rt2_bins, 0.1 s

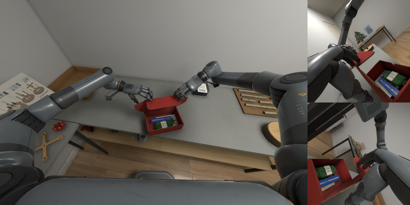R 556 -169 998, 0 51 -86, -70 62 36, 87, tips 17 -5 124, 28 97 125, 6 99 125, -17 99 121. L 523 73 987, -3 -52 -85, 13 85 -52, 88, tips 17 5 124, 28 -99 124, 6 -100 124, -17 -99 121. Base. Head 1 52. Camera 123 2 1468, 62 1 -78, 2 -100 0

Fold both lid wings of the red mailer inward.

0 132 131 129 123 140 120 26 128 128 128 128 128 128 128 128 128 128 128 128 128 128 128 128 128 128 61 128 128 128 128 128 128 128 128 128 128 128 128 128 128 128 128 128
